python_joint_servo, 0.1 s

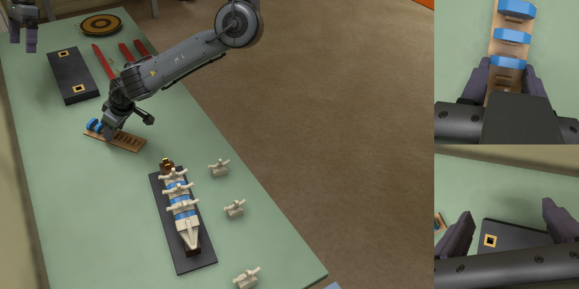R joints -32 11 26 124 -58 -57 -123, 302 -362 210, 41 0 -91, -16 -98 -7, 94. L joints 26 21 -78 75 -34 -26 25, 327 -10 32, 5 -42 -91, -99 -12 1, 47. Torso joints 786. Base. Camera 849 683 809, -59 -36 -72, -52 85 0
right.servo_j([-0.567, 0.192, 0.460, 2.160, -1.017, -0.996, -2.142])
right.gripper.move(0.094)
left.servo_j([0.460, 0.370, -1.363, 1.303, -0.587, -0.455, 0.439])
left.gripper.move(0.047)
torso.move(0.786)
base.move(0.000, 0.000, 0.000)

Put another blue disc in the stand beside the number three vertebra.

left.gripper.move(0.032)
